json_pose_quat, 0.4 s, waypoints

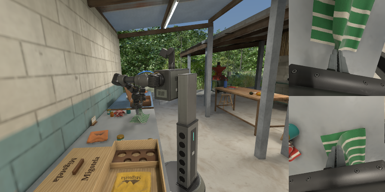R 589 -82 130, 2 13 -99, -83 -55 -9, 2. L 424 141 110, 5 -8 -100, -84 -54 0, 2. Base. Camera -690 1132 602, 69 -70 -19, -71 -70 -5
{"right": {"position": [0.589, -0.082, 0.130], "rotation": [0.064, -0.879, 0.472, 0.020], "gripper": 0.002}, "left": {"position": [0.424, 0.141, 0.110], "rotation": [0.024, 0.877, -0.479, 0.039], "gripper": 0.002}, "base": [0.000, 0.000, 0.000]}

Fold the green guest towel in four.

{"right": {"position": [0.621, -0.061, 0.086], "rotation": [0.068, -0.877, 0.475, -0.002], "gripper": 0.000}, "left": {"position": [0.452, 0.159, 0.075], "rotation": [0.035, 0.878, -0.478, 0.022], "gripper": 0.001}}
